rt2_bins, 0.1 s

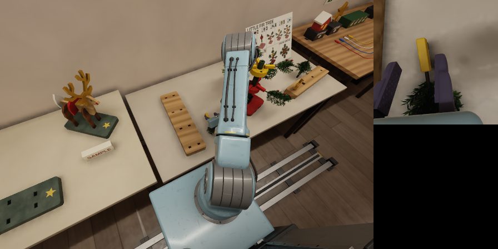R 427 -236 67, 82 -1 -57, 0 -100 1, 44. Base. Camera 3 152 810, 49 -25 -83, -46 -89 0

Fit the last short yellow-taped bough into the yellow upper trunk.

0 130 128 126 128 128 128 99 128 128 128
